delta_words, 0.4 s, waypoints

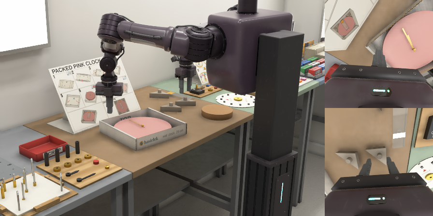R 123 721 2310, 0 100 0, 69 0 73, 45. L -218 699 1938, 0 100 0, 100 0 -7, 0. Base. Camera 802, 0 33 94, 100 -1 0

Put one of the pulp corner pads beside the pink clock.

R right 1 down 35 away 4 tipaway 0 L right 0 B500500500
